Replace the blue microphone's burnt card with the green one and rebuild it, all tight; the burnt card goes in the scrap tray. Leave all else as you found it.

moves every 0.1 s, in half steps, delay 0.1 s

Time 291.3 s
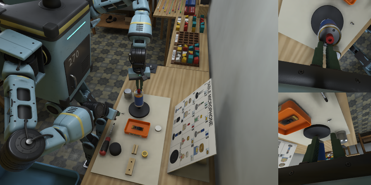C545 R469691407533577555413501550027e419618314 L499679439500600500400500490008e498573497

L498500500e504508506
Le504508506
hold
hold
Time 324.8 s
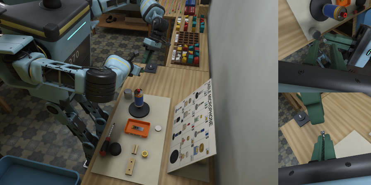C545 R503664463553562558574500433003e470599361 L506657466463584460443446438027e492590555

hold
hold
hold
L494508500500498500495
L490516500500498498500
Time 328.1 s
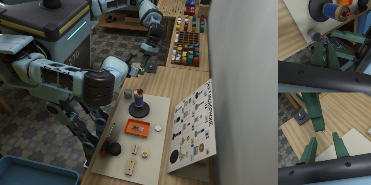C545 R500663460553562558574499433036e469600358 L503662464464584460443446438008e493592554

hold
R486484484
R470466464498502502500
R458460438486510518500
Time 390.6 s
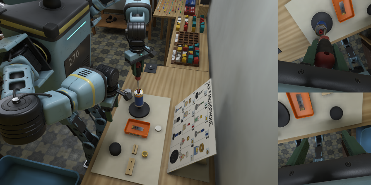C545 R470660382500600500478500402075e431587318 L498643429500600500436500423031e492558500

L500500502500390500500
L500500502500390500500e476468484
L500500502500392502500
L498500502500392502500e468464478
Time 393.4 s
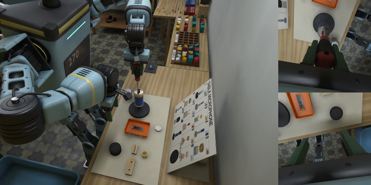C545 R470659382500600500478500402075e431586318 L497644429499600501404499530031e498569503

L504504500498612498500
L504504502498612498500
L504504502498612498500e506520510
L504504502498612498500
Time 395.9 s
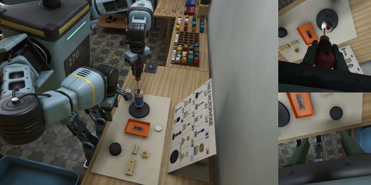C545 R470660382500600500478500402065e431587318 L497644430498600500577501564031e502581506

L498452510500492496500
L500468526500482500500e494474526
L508482552500460502500e496480554
L514492576500440502500e494484576
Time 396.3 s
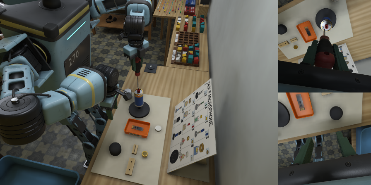C545 R470660381500600500478500402053e431586318 L497636434500600500569500572031e501575513

L514500590500430500500e492490588
R502500506500498500500 L514502588498430502500e488496588
R508496526500488496500 L514512572498438510500e490508574
R518492552502478490500 L514518550498444518500e492518556
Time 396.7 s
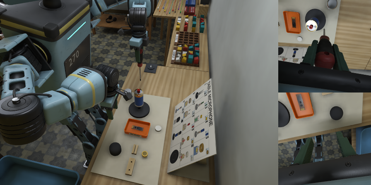C545 R470660382500600500479500402053e431587318 L500637450500600499530501595031e499574528

R528490578504466484500 L514530538496446528500e496532548
R534486598504458480500 L516532534492446534500e496540550
R534486608504454480500 L516536534492444538500e494546552
R534482612504452478500 L518536532490442536500e490544552
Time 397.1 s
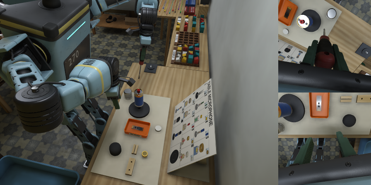C545 R476658398511599503503503400053e443584327 L503642460482598493487505599031e498580540

R534482610504454478500 L518536530490442534500
R534486608504454480500 L518538530492444536500
R538484608508454476500e548498566 L522534528490444536500
R542490608512458474500e540504560 L522534528490444536500
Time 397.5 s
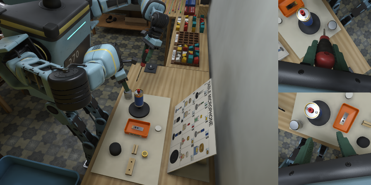C545 R483654422524596512539502408053e457582342 L507650466463589474445502583031e495590551

R548496608520464468500 L518532526492450532500
R554500608528470462500 L516524520494460526500
R554504606534472460500 L510514510496476514500
R552504598534474462500 L504504504
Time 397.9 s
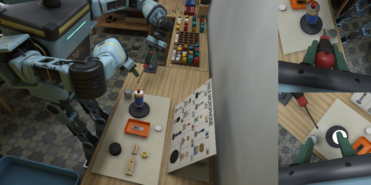C545 R493652447540586533563501422053e465587354 L511657472457577453419489557031e490598559

R544510576524482472500 L500500500500500500500
R536520554514490482500
R532530538
R528536528
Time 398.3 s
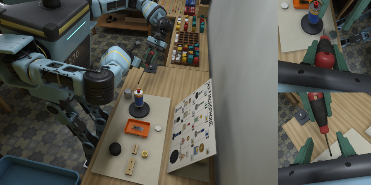C545 R504655465550568554574500433053e470602362 L511657472457576451417488554031e490599560

R522530522
R518524516
R514518512
R508514510502500500460
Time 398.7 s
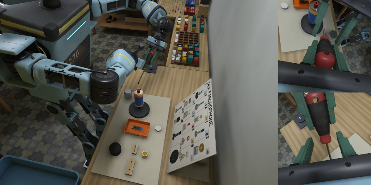C545 R508661470550567554574500432053e471606367 L511657472457576451417488554031e490599560

R504506504502500500460
R502502500500500500460
R502500500500500498463
hold
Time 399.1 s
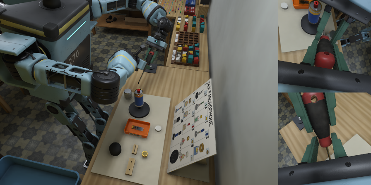C545 R509663471550567555574500432027e471607367 L511657472457576451417488555031e490599560

R500500500500500500500
hold
R500500500
hold
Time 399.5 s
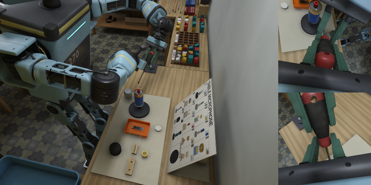C545 R509663471550567555574500432026e471607367 L511657472457576451417488555031e490599560

hold
L500500500500500500529
hold
hold
hold
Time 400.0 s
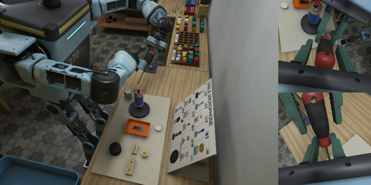C545 R509663471550567555574500433026e471607367 L511657472457576451417488555060e490599560

hold
hold
L504490506
L514474516
L524456528
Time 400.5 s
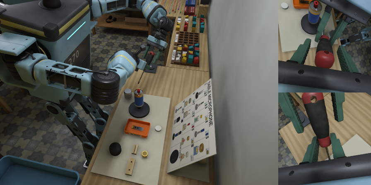C545 R509663471550567555574500432026e471607367 L512656473457576451417488555060e490598560

L532440540
L532438548504504494500e490468512
L518450552514510484500e488460512
R494498486492500508500 L502462554524518472500
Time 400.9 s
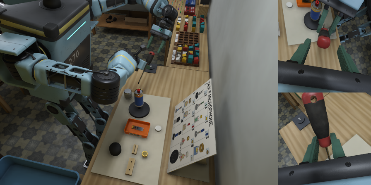C545 R509663471550567555574500432026e471607367 L519643483459579454418490556060e488594563

R484494460478500520500 L492468558530524460500
R474492436464500532500e500414500 L490474558532526458500
R466494424456502540500e496444494 L492478554530524462500
R462492418454502544500e496476494 L492480548528522466500
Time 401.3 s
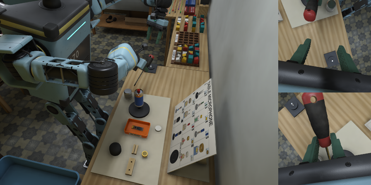C545 R504661459534587536573499432026e471594366 L517636496481596482429499570060e481584569

R458498418462514544500 L494478544526520468500
R456506422470532540500 L494480540524518470500
R458516430484554530500 L496486524516512482500
R460526440498574520500 L498494508
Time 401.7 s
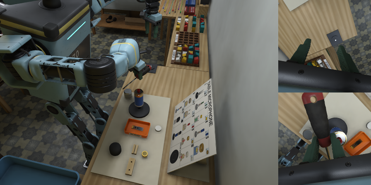C545 R495663442512599512555503417026e470591363 L515632505500600499439501579060e477581572

R462534444504586514500
R464538446504588512500e484514460 L500500500500500500500
R464538450504588512500e484514462
R462538452502588510500
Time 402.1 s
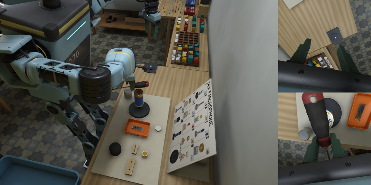C545 R488670432509599509501509400026e468594356 L516632505500600500439500579060e477581572

R462538450500588510500
R464538448500588508500
R464538448502588508500
R462538450500588508500
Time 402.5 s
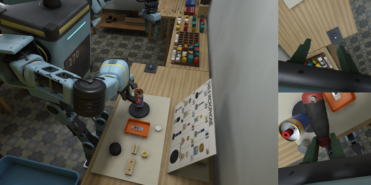C545 R480678421505600505438507422026e463599348 L516632505500600500439500579060e477581572

R462538450498588506500e472526462
R464538450498588504500e468526462
R466538454498588504500e466532464
R466544456498586504500e468538468
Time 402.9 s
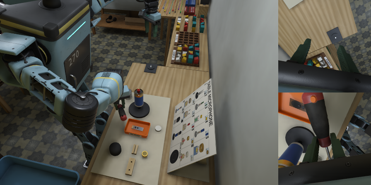C545 R472687410502600502402503478026e457606339 L515632505500600499439500579060e477581572

R472556464498566504500
R478568472498542502500
R488580482498522500500
R494588492 L500500500
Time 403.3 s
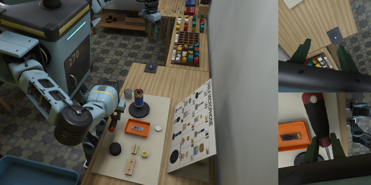C545 R467700402500600500402500522026e451615333 L515632505500600500439500579060e477582572

R498572500
R500544502
R500524500e502508506
R498516500
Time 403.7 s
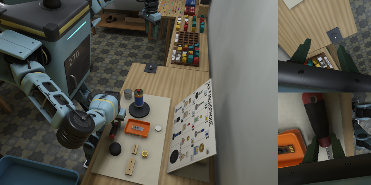C545 R467714402500600500403500523026e449625336 L516632505500600500439500579060e477581572

R500512500
R500512500
hold
hold
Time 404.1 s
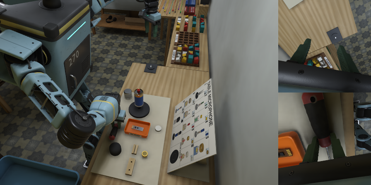C545 R467716402500600500403500523026e450626336 L515632505500600500439500579060e477581572

R500500500
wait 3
R500500500500500500514
hold
hold
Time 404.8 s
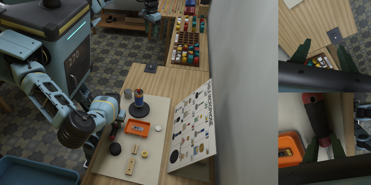C545 R467716402500600500403500523040e450626336 L515632505500600500439500579060e477581572

hold
R500494500
R500474500
R504454498500500500510
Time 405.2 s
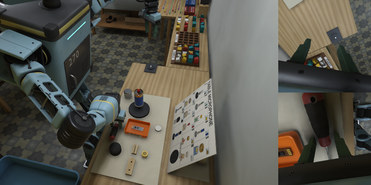C545 R467715402500600500403500523040e450626336 L515632505500600500439500579060e477581572

R510446490500494500500
R518452480500480502500
R536470458500452502500
R552488438500430502500e494448482
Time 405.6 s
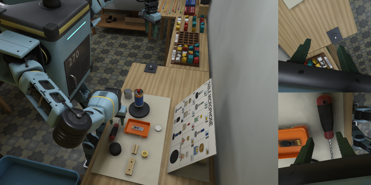C545 R471704397500600500400500505050e449616332 L515632505500600500439500579060e477581572

R558498430500422502500e498448486
R560500428500420502500e496460488
R558504430500422502500e494478490
R558506432500424500500e494486494
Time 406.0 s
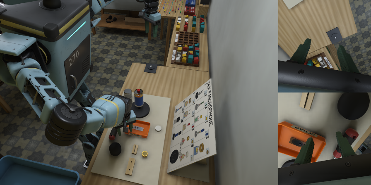C545 R483704384500600500411500454050e448609330 L516632505500600500439500579060e477582572

R554512434500426502500e498494498
R554516434500426502500e502500502
R554520436500426502500
R546516444500436500500
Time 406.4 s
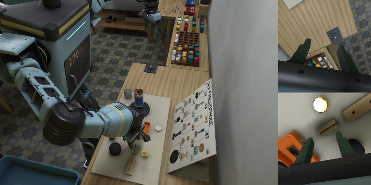C545 R495707369500600500449500414050e448607329 L515632505500600500439500579060e477581572

R536512456500450500500
R520506474500470500500
R508502492500488500500
R502500500
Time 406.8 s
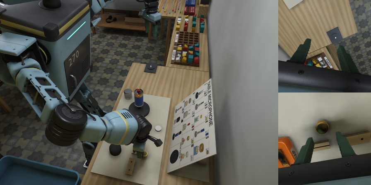C545 R502709361500600500478500402050e448609330 L515632505500600500439500579060e477581572

hold
hold
hold
R516514498
R528526496
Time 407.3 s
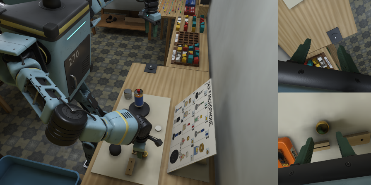C545 R502709361500600500479500402050e448609330 L515632505500600500439500579060e477581572

R522528496
R510520498
R502512498
hold
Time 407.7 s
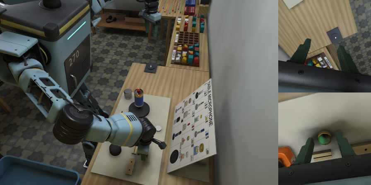C545 R506714361500600500478500402050e451614334 L516632505500600500439500579060e477581572

hold
R502500500500500500492
hold
R500500500500500500492
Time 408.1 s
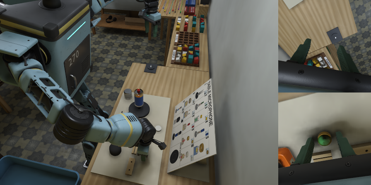C545 R506715361500600500478500402042e451614334 L515632505500600500439500579060e477581572

hold
R500498500500500500492
hold
R500500500500500500492
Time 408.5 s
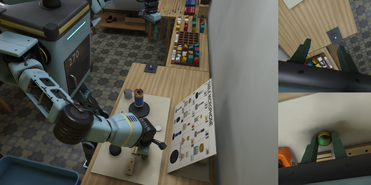C545 R506715361500600500479500402030e451614334 L515632505500600500439500579060e477581572

hold
R500500500500500500492
R500500500
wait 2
R498486520
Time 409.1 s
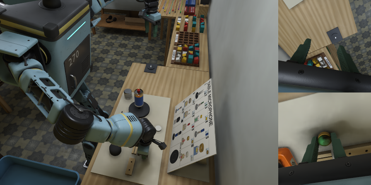C545 R506715361500600500479500402029e451614334 L515632505500600500439500579060e477581572

R498468542
R498452562
R494442576
R494438582500502500500e522458518
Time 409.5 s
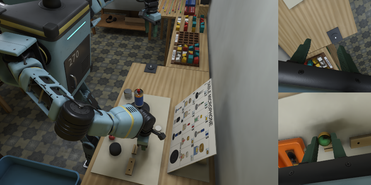C545 R506707371500600500479500402029e453610335 L515632505500600500439500579060e477581572

R496436582
R496436582
R494436582
R494438582
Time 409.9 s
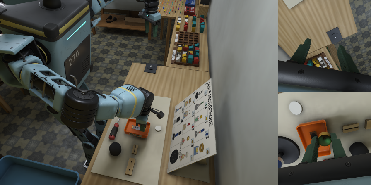C545 R504693389500600500478500402029e458602339 L515632505500600500439500579060e477581572

R496438584
R496438584e526462542
R494436584
R494440580
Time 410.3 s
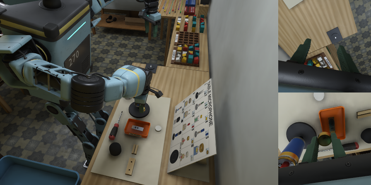C545 R503679407500600500478500402029e463594347 L516632505500600500439500579060e477582572

R496448578500500498500
R496466580
R494482582
R494494570
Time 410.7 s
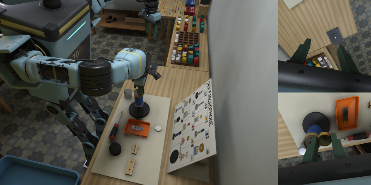C545 R501669427500600499478499402029e470589362 L515632505500600500439500579060e477582572

R496498550502500500500
R498498526
R500500508
hold
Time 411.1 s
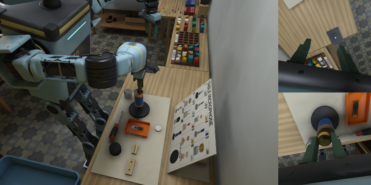C545 R500669434500600500478500402029e471590367 L515632505500600500439500579060e477582572

hold
R492506500e500494502
R484512500
R484514500
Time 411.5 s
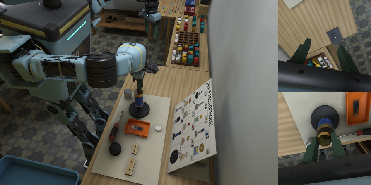C545 R498670434500600500478500402029e471589367 L515632505500600500439500579060e477582572

R490512500
R496512500
R498512500
R500510500
